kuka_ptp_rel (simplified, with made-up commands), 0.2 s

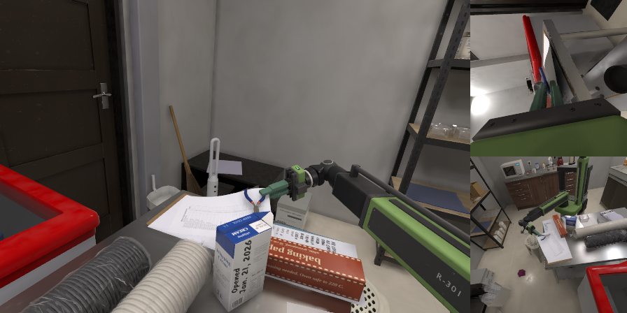R joints 8 132 75 -101 -8, 683 154 864, -5 97 -26, 10 -25 -96, 11. Torso joints 430. Camera 29 512 1263, 88 -33 -35, -32 -94 8

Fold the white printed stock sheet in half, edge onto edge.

GRIP(0.0)
SET_torso({t1 14.2})
